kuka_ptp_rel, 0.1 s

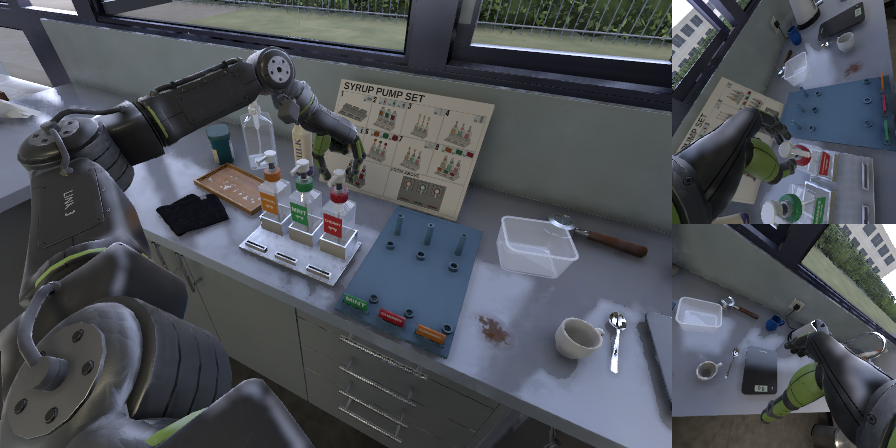R joints 99 23 -62 79 -119 100 -133, 585 -108 372, 0 0 -100, 100 0 0, 96, tips 15 -12 123, 21 106 124, 4 106 125, -13 107 122, -28 104 102. L joints 112 86 -103 87 111 -65 -33, 460 482 220, 3 -1 -100, -86 52 -3, 30, tips 14 -25 124, 24 -70 125, 6 -70 125, -10 -42 57, -22 -41 51. Torso joints 447. Base. Head 48 41. Camera 80 66 575, 50 56 -66, 74 -67 0

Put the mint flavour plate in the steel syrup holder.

L: PTP_REL {A1 0.76, A2 0.08, A3 0.84, A4 0.72, A5 -0.91, A6 -1.05, A7 2.00}
L: GRIP(34.2)
L: SET_thumb({thumb_x 0.9, thumb_y 0.6, thumb_z 0.1})
L: SET_ring({ring_x 0.0, ring_y -0.4, ring_z 1.6})
L: SET_little({little_x 0.4, little_y 0.4, little_z 1.9})
